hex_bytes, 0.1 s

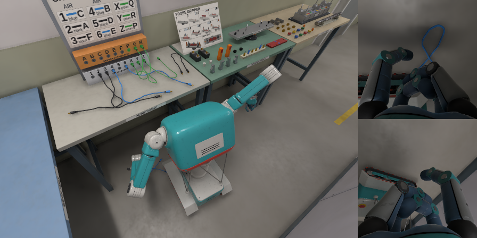R 618 1088 972, 13 96 -25, 26 -27 -92, 0, tips 0 18 95, 15 0 123, 0 -16 66, -15 0 123. L -295 1408 568, 1 100 1, -93 1 37, 0, tips 0 -18 95, 18 0 123, 0 16 67, -19 0 123. Base. Camera 1597, 1 78 62, 100 -1 0

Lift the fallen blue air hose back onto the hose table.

800800800800800800FFF80080080080080080080080080080080080072E88C7FD803800989FFF800800800800800800800800800800800800800800800
